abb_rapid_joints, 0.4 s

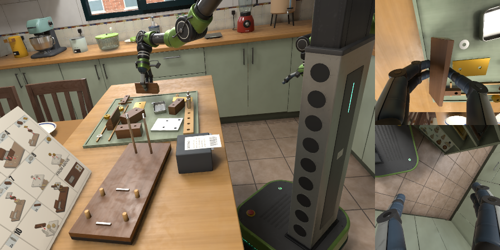R joints 3 -53 126 0 -88 0, 152 -224 856, 42 -2 -91, 91 -4 42, 126, tips 0 -75 146, 12 74 147, -12 74 147. L joints 5 42 43 -33 -104 -58, 670 333 937, 7 0 -100, -63 78 -4, 24, tips 0 21 144, 12 -20 146, -12 -20 147. Torso joints 738. Base. Camera -510 947 1386, 72 -51 -47, -62 -77 -11
T_ROB_R: MoveAbsJ [2.7,-52.9,126.1,0.0,-88.4,0.1], vmax, fine, tool0;
T_ROB_R: g_MoveTo 126.1;
T_ROB_R: Set_thumb [0.0,-74.9,145.6];
T_ROB_R: Set_index [11.5,73.7,146.7];
T_ROB_R: Set_middle [-11.5,73.7,146.7];
T_ROB_L: MoveAbsJ [5.2,42.3,43.3,-33.2,-103.8,-57.7], vmax, fine, tool0;
T_ROB_L: g_MoveTo 23.8;
T_ROB_L: Set_thumb [0.0,21.1,144.4];
T_ROB_L: Set_index [11.5,-20.0,146.5];
T_ROB_L: Set_middle [-11.5,-19.7,146.8];
Set_torso [737.5];
Set_base [0.0,0.0,0.0];

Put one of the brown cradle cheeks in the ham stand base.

T_ROB_R: MoveAbsJ [2.7,-52.9,126.1,0.0,-88.3,0.1], vmax, fine, tool0;
T_ROB_R: Set_index [11.5,73.6,146.8];
T_ROB_R: Set_middle [-11.5,73.6,146.8];
T_ROB_L: MoveAbsJ [16.5,33.6,66.4,-22.7,-107.8,-41.5], vmax, fine, tool0;
T_ROB_L: g_MoveTo 9.2;
T_ROB_L: Set_thumb [0.0,-1.2,134.5];
T_ROB_L: Set_index [11.5,-1.1,139.6];
T_ROB_L: Set_middle [-11.5,0.6,138.9];
